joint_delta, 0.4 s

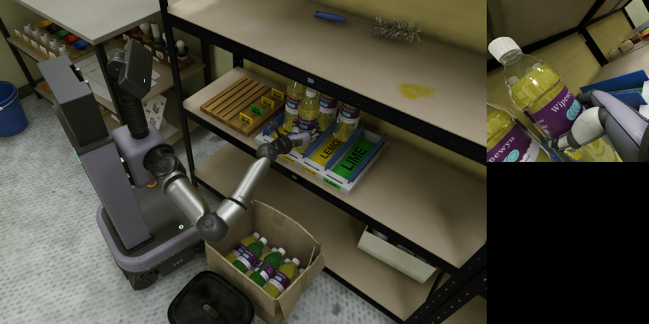R joints 106 95 93 117 43 29 -39, 541 -324 719, 79 61 -1, 61 -79 -1, 59, tips 10 5 105, 16 76 106, 3 77 105, -11 77 102. Torso joints 250. Base. Camera -167 -947 1521, 39 55 -74, 82 -58 0

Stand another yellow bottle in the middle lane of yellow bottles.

R489333519433351702631485t506528497i500489501m501492500r501493500 B500500500
